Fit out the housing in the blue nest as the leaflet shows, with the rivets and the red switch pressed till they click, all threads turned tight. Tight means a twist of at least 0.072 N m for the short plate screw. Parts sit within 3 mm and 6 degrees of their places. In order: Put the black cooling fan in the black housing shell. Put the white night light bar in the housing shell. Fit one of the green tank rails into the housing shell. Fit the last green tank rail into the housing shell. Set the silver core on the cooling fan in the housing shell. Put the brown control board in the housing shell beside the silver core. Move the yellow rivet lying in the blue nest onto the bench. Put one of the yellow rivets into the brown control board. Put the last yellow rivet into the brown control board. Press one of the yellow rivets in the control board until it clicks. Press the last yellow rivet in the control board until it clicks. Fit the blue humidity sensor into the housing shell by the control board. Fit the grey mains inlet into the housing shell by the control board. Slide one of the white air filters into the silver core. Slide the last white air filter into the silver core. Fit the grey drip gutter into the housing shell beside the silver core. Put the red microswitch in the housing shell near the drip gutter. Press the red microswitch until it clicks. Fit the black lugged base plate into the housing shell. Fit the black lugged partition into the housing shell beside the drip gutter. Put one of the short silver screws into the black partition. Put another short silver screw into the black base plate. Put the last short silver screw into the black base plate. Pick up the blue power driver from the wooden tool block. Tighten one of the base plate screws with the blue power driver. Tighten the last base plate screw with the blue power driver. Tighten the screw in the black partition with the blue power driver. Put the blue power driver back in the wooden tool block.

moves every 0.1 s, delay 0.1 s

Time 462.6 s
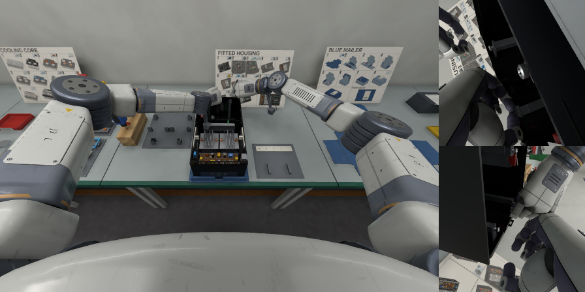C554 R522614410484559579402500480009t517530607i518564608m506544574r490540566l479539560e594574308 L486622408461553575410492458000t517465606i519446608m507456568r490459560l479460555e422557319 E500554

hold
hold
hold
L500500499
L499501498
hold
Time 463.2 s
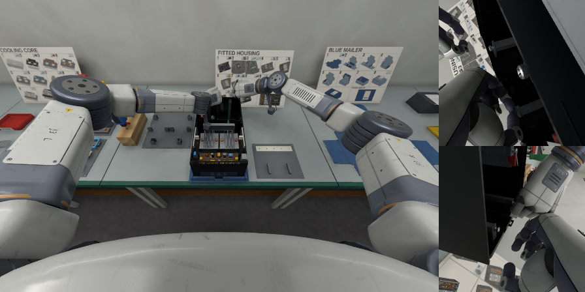C554 R522614410484559579402500480009t517530607i518564608m506544574r490540566l479539560e594574308 L486622408461553575410492458000t517465606i519446608m507456568r490459560l479460555e422557319 E500554

L499501499
hold
hold
Lt500499499i500501499
Lt500501500i500500501
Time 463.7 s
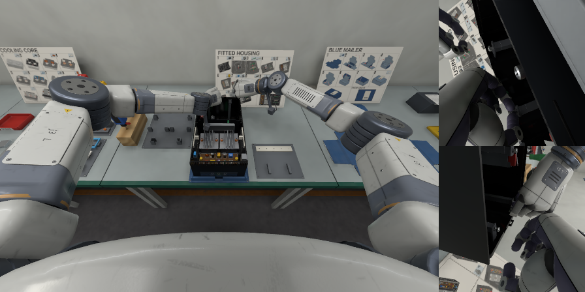C554 R522614410484559579402500480009t517530607i518564608m506544574r490540566l479539560e594574308 L485623408461553575410492458000t517465606i519446608m507456568r490459560l479460555e422558319 E500554

Lt500502500i500498500
Lt500505502i499496500
Lt500508502i499489499m500500502r500500501l500500501
Lt500505501m500501503r500500502l500500502
Lt500500499m500501504
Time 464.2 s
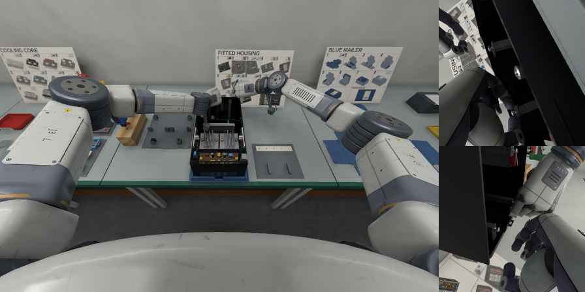C554 R522614410484559579402500480009t517530607i518564608m506544574r490540566l479539560e594574308 L485623408461553575410492458007t517470608i518441608m507456568r490459560l478460555e422558319 E500554

Lm500500504r500500502l500500502
L500497500r500500502
L500491500r500500502l500500502
L500482500m500500501r500500502e498484500
L500474499e496480500
